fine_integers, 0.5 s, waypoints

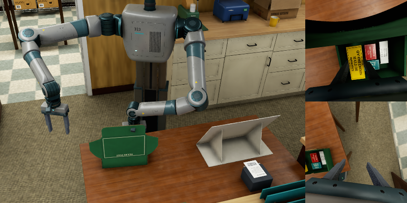R 546 -421 237, 0 0 -100, -6 -100 0, 84. L 448 -32 83, -1 1 -100, 25 -97 -1, 53. Base. Camera 1772 193 1339, -81 -8 -58, -11 99 2
54591,-42064,23687,-31403,873,-61,8429,44776,-3199,8309,-31096,-3894,118,5342,0,0,0

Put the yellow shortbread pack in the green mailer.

54591,-42057,23689,-31413,872,-56,8429,44766,-3171,2367,-31117,-3889,53,4352,6,-9,-4
